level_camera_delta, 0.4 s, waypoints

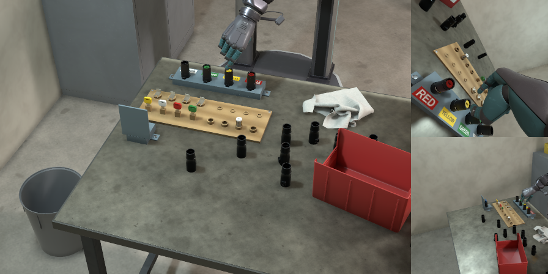R 44 1097 1587, -39 92 2, -30 -10 -95, 10, tips 14 27 121, 15 72 123, 7 33 80, -8 30 74, -18 30 65. Base. Camera 1192, -2 66 75, 100 3 0

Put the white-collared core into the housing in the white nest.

R516525352509501497499t501499501i500497500m499502506r500500503l500502505
